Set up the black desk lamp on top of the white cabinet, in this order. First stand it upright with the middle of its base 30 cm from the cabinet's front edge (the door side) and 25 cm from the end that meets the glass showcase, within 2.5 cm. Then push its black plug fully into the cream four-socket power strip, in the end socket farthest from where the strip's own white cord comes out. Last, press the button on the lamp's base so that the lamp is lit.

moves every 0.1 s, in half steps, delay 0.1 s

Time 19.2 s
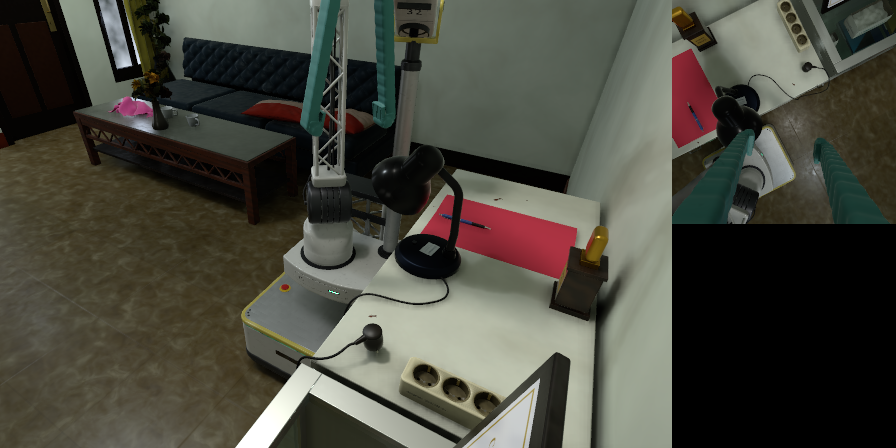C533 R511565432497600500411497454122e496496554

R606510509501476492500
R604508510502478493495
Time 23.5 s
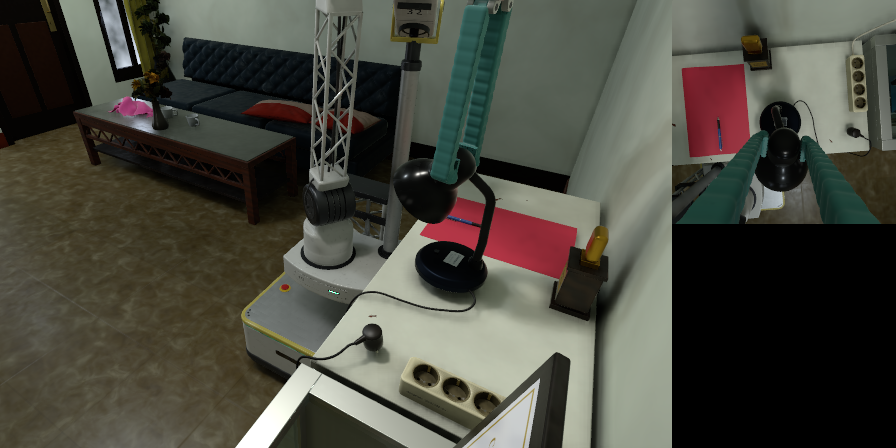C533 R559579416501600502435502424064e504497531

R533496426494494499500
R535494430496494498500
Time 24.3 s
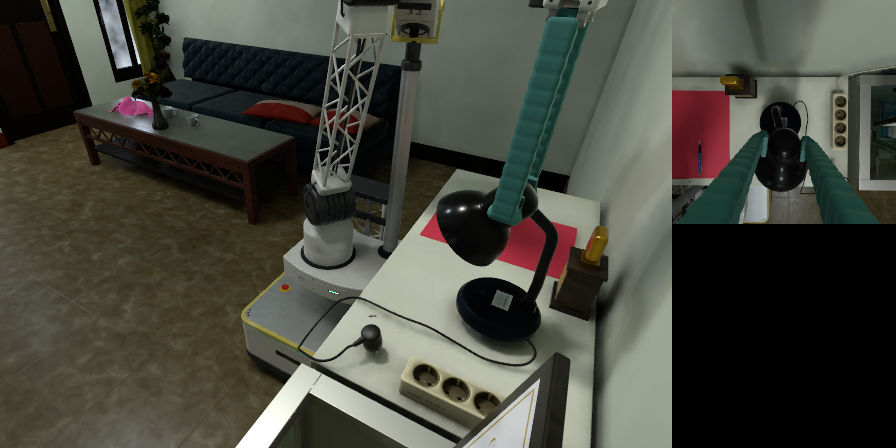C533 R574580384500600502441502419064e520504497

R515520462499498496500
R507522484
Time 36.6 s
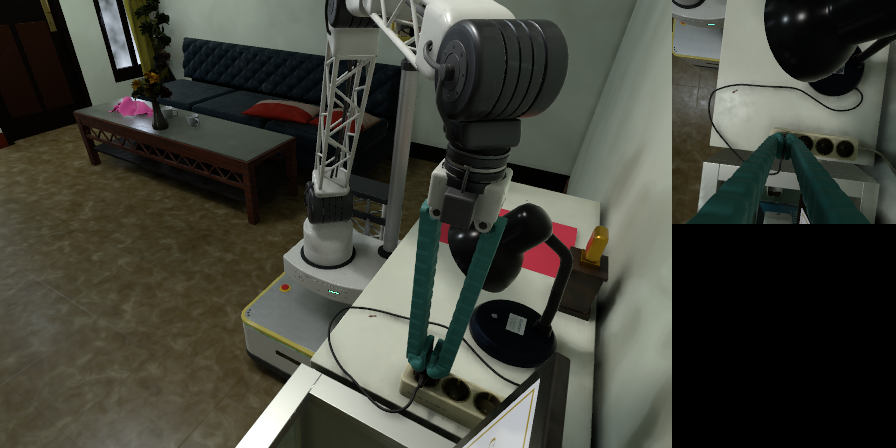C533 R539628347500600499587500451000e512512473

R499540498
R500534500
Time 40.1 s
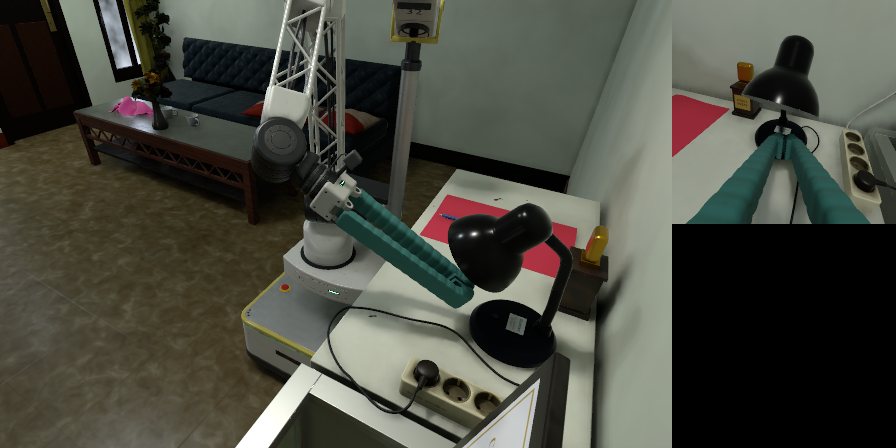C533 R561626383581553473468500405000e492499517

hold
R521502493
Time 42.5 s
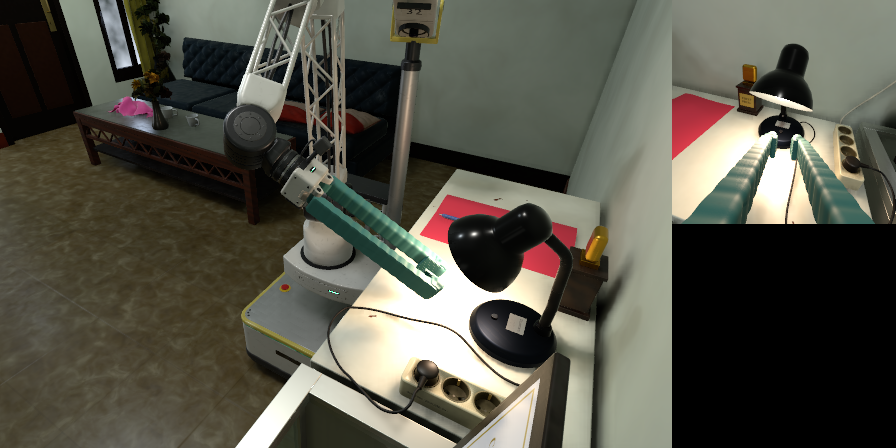C533 R546621388581552473468500405036e490498522

R463488512
R479492507500500500500
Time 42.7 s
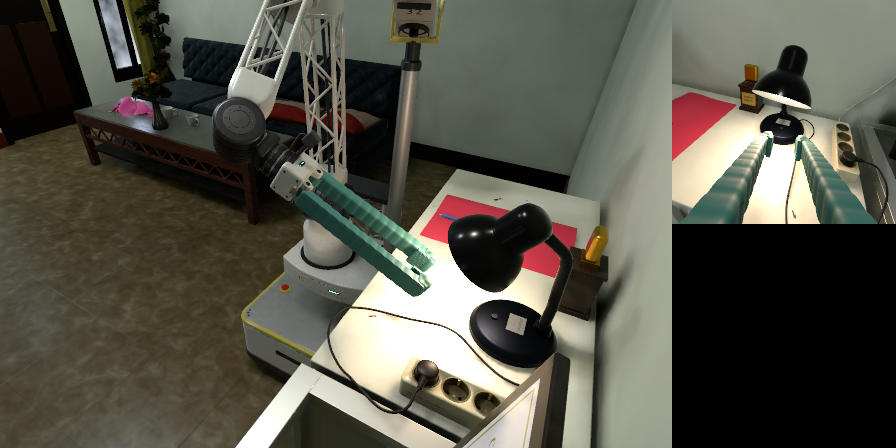C533 R543620389581553473468500405050e490498523

hold
hold
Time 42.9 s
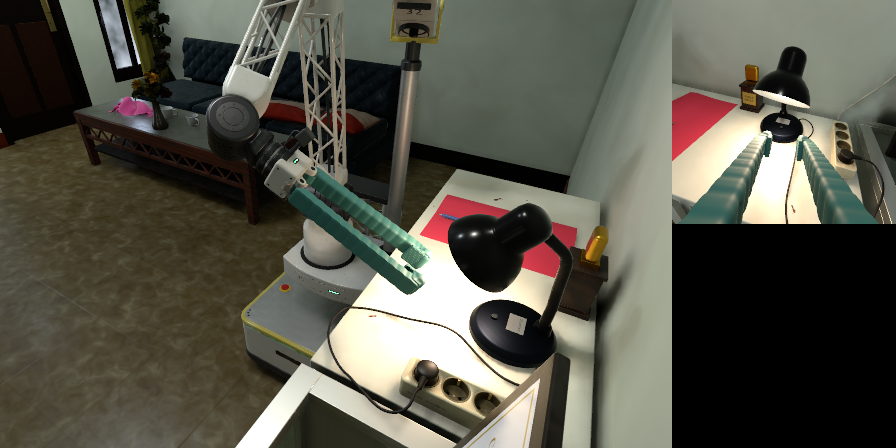C533 R541619390581553473468500405050e490498524

hold
hold
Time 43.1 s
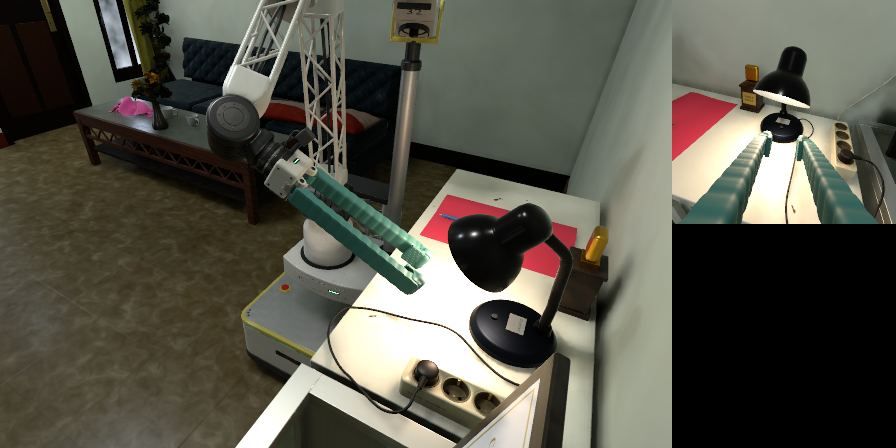C533 R541619390581553473468500405050e490498524

hold
hold
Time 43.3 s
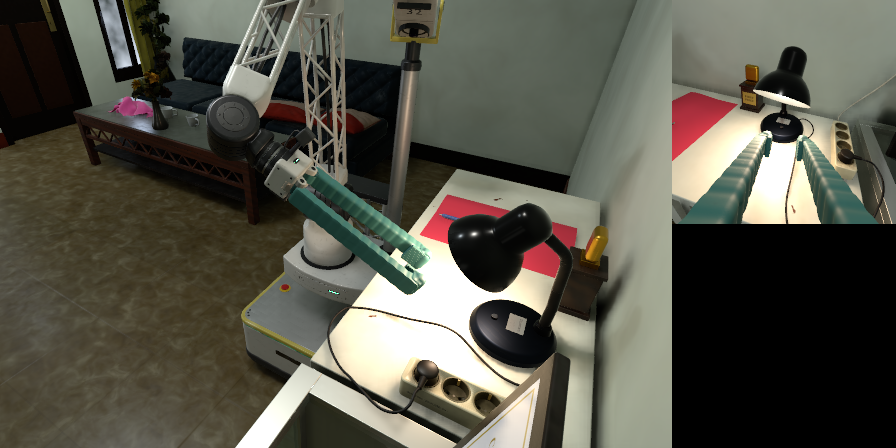C533 R541619390581553473468500405050e490498524

hold
hold
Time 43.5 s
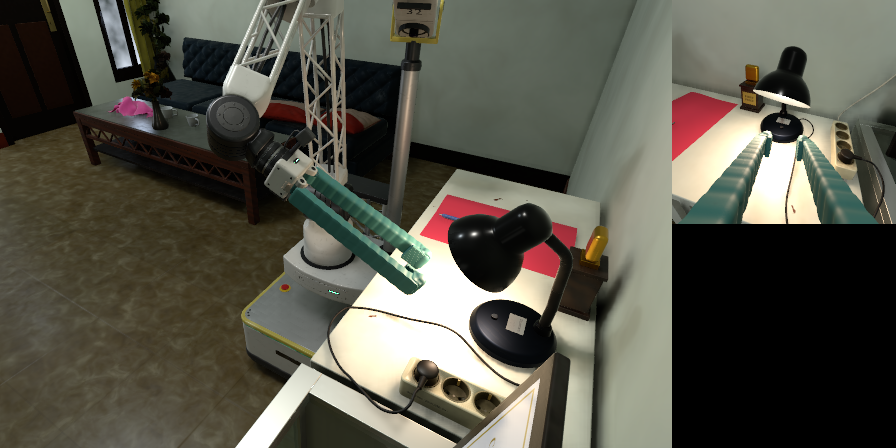C533 R541619390581553473468500405050e490498524

hold
hold
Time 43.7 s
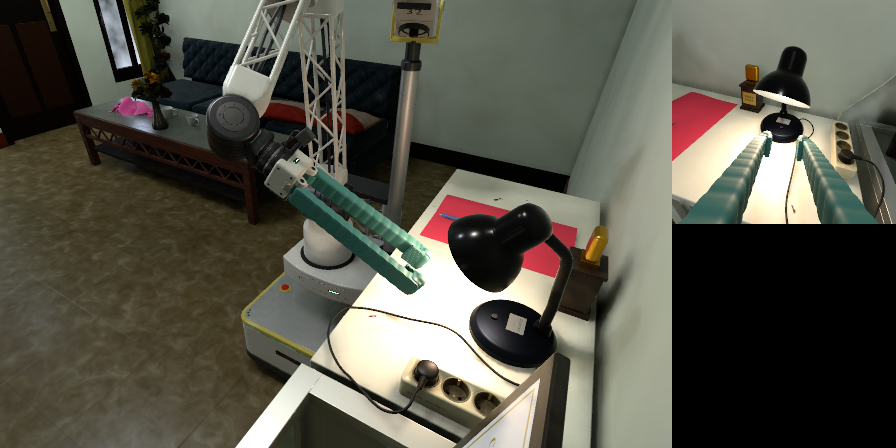C533 R541619390581553473468500405050e490498524

done
